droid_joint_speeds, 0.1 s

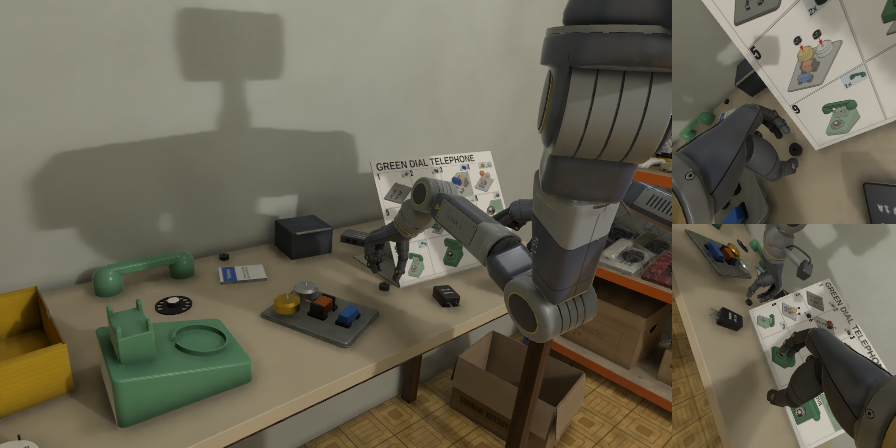R joints -41 -27 51 120 50 -54 -51, 401 -221 112, 36 -1 -93, 74 61 28, 63, tips 14 7 125, 24 85 125, 6 86 126, -9 40 66, -21 39 59. L joints -56 28 41 78 -30 -64 20, 540 17 46, 0 0 -100, -100 -6 0, 41, tips 15 -19 124, 24 -75 125, 6 -74 125, -10 -41 66, -21 -39 60. Torso joints 641. Base. Camera -121 680 489, 74 -58 -34, -60 -80 5

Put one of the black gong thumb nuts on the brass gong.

[-0.01, 0.01, 0.01, -0.01, 0.00, -0.01, 0.00, 0.34, 0.000, 0.000, 0.000, 0.000, 0.000, 0.000, 0.000, 0.000, 0.000, 0.000, 0.000, 0.000, 0.000, 0.000, 0.000, 0.01, -0.01, 0.00, -0.02, 0.00, 0.03, 0.01, 0.58, 0.000, 0.000, 0.000, 0.000, 0.000, 0.000, 0.000, 0.000, 0.000, 0.000, 0.000, 0.000, 0.000, 0.000, 0.000, 0.000, 0.000, 0.000, 0.00]
